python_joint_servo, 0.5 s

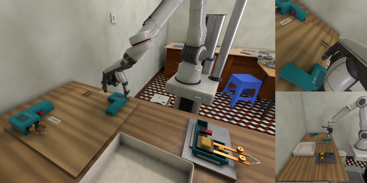R joints 17 7 123 -64 51 88, 506 -252 77, 1 1 -100, 14 -99 -1, 78, tips 22 -1 177, 21 134 178, 9 62 105, -14 57 93, -30 55 84. Torso joints 479. Base. Camera 925 174 433, -71 -48 -51, -57 82 0
arm.servo_j([0.300, 0.127, 2.150, -1.120, 0.890, 1.533])
arm.gripper.move(0.078)
arm.move_thumb(0.022, -0.001, 0.177)
arm.move_index(0.021, 0.134, 0.178)
arm.move_middle(0.009, 0.062, 0.105)
arm.move_ring(-0.014, 0.057, 0.093)
arm.move_little(-0.030, 0.055, 0.084)
torso.move(0.479)
base.move(0.000, 0.000, 0.000)

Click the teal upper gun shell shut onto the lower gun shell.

arm.servo_j([0.302, 0.148, 2.151, -1.139, 0.884, 1.554])
arm.move_middle(0.009, 0.061, 0.105)
